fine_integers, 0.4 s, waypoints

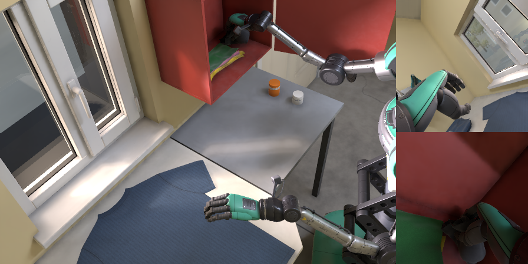R 696 -453 1139, 35 -19 -91, 67 -63 39, 15, tips 15 30 125, 21 60 126, 4 60 126, -13 55 122, -28 55 109. L 574 381 1099, 75 16 -64, -62 -13 -77, 40, tips 15 -20 124, 21 -74 125, 4 -74 125, -12 -74 121, -27 -77 109. Base. Camera 358 1006 2169, 24 -64 -73, -96 -25 -9
69623,-45304,113915,25487,11312,3562,1532,1525,2986,12540,2093,6018,12555,353,6018,12586,-1311,5490,12225,-2800,5500,10937,57412,38110,109918,-18388,14928,-7039,3960,1467,-1961,12415,2110,-7409,12544,393,-7433,12528,-1240,-7436,12127,-2696,-7672,10941,0,0,0

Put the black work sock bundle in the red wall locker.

69916,-45745,112708,25584,11467,3381,85,1475,3477,12470,2062,5866,12500,368,5821,12514,-1275,5402,12183,-2794,5543,10937,57403,38113,109922,-18386,14926,-7041,3985,1478,-1939,12416,2108,-7413,12541,397,-7489,12524,-1237,-7444,12126,-2708,-7608,10940,0,1,0
